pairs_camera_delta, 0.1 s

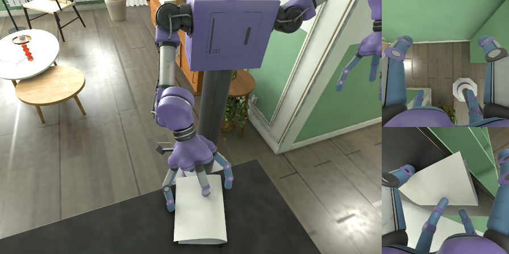R 40 190 689, 29 91 30, 92 -35 15, 156, tips 0 -104 177, 140 0 161, 0 72 183, -3 0 174. L 638 -142 808, 18 91 38, -45 42 -79, 195, tips 0 110 179, 110 0 179, 0 -110 179, -110 0 179. Camera 1722, 5 -68 -73

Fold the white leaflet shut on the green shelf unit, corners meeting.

R: position x=+1 y=+0 z=+0 rotation rx=+0.1 ry=+0.1 rz=-0.1 grip=-27 thumb thumb_x=+0 thumb_y=+11 thumb_z=+5 index index_x=+0 index_y=+0 index_z=+0 middle middle_x=+0 middle_y=-19 middle_z=-2 ring ring_x=+0 ring_y=+0 ring_z=-1 | L: position x=+0 y=+0 z=+0
